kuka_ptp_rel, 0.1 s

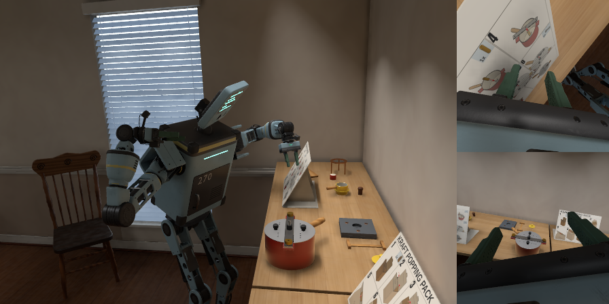R joints 60 63 50 140 -70 87 9, 254 -320 525, 81 59 -7, 57 -74 35, 110. L joints 124 113 -89 134 -79 81 -12, 303 441 213, 35 -22 -91, -56 -83 -1, 44. Torso joints 467. Base. Camera 1321 -1230 838, -64 72 -27, 75 65 -5

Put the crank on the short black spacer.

R: PTP_REL {A1 0.32, A2 0.46, A3 -0.07, A4 -0.21, A5 0.17, A6 -0.25, A7 0.07}
L: PTP_REL {A1 0.65, A2 2.10, A3 0.92, A4 -1.98, A5 0.96, A6 3.12, A7 -3.93}
SET_torso({t1 -1.5})
